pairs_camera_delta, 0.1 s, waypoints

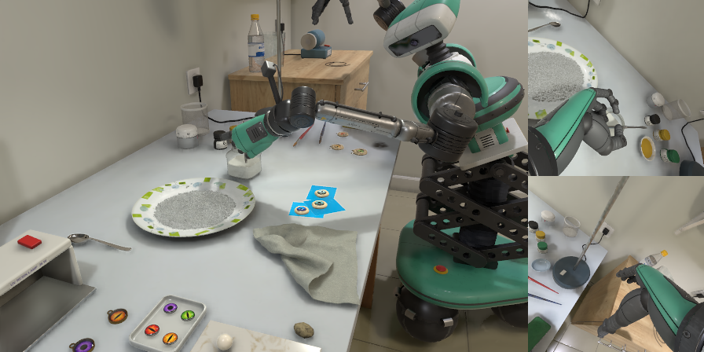R 224 -509 1316, 3 91 42, -93 -13 35, 96, tips 15 -12 123, 21 106 124, 4 106 125, -13 107 122, -28 104 102. L -51 -95 962, -15 2 99, 87 -47 14, 10, tips 18 -27 107, 25 -62 108, 6 -44 67, -10 -41 59, -22 -41 53. Camera 414, -3 -91 -42

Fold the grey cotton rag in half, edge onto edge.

R: position x=+0 y=+0 z=+0 | L: position x=+0 y=-1 z=+0 rotation rx=+0.1 ry=-0.2 rz=+0.6 grip=+8 thumb thumb_x=-2 thumb_y=+3 thumb_z=-1 index index_x=-7 index_y=-8 index_z=+0 middle middle_x=+0 middle_y=+0 middle_z=+6 ring ring_x=+0 ring_y=+0 ring_z=+4 little little_x=+1 little_y=+2 little_z=+6
